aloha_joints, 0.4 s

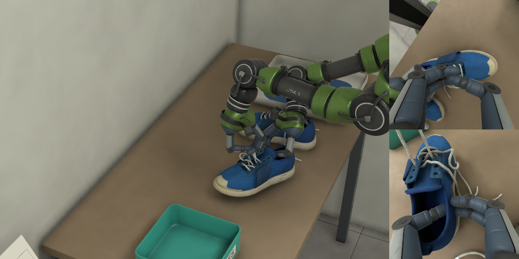R joints -14 13 50 58 -78 12, 502 41 53, 37 55 -75, 82 -57 -2, 1, tips 0 -13 126, 12 3 127, -12 7 130. L joints -12 12 77 -23 -81 -127, 514 150 134, -30 -8 -95, 71 64 -28, 0, tips 0 -4 125, 12 1 128, -12 -4 135. Torso joints 822. Base. Camera 23 1437 1213, 37 -72 -59, -89 -45 -1
[-0.216, 0.218, 1.347, -0.408, -1.415, -2.222, 0.00, 0.000, -0.004, 0.125, 0.012, 0.001, 0.128, -0.012, -0.004, 0.135, -0.240, 0.222, 0.881, 1.008, -1.358, 0.214, 0.01, 0.000, -0.013, 0.126, 0.012, 0.003, 0.127, -0.012, 0.007, 0.130, 0.822, 0.000, 0.000, 0.000]

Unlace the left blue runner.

[-0.221, 0.212, 1.344, -0.408, -1.406, -2.212, 0.00, 0.000, -0.014, 0.116, 0.012, 0.012, 0.122, -0.012, 0.013, 0.120, -0.239, 0.214, 0.852, 1.006, -1.325, 0.159, 0.00, 0.000, 0.000, 0.118, 0.012, -0.005, 0.124, -0.012, -0.004, 0.123, 0.822, 0.000, 0.000, 0.000]
